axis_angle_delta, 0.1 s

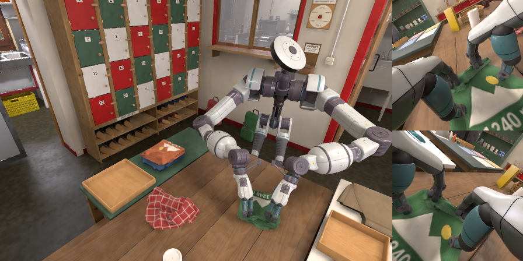R 880 -46 32, 1 15 -99, 95 29 6, 58, tips 21 20 153, 29 98 154, 6 98 154. L 859 69 35, 4 -14 -99, -99 10 -6, 55, tips 21 -22 153, 30 -95 154, 5 -99 154. Base. Camera 1667 -10 902, -80 -32 -51, -38 93 2

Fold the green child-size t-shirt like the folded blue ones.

right position: 0.4 0.1 -0.1; rotation: -0.09 0.99 0.05 0.2; gripper: 8.9; thumb: 0.1 -1.8 -0.2; index: 0.0 1.7 -0.1; middle: 0.1 1.7 -0.1
left position: 0.3 0.1 -0.1; rotation: -0.41 0.91 -0.04 0.1; gripper: 8.5; thumb: 0.0 2.0 -0.1; index: 0.0 -0.9 0.0; middle: 0.1 -1.8 -0.1
base: 0.0 0.0 0.0
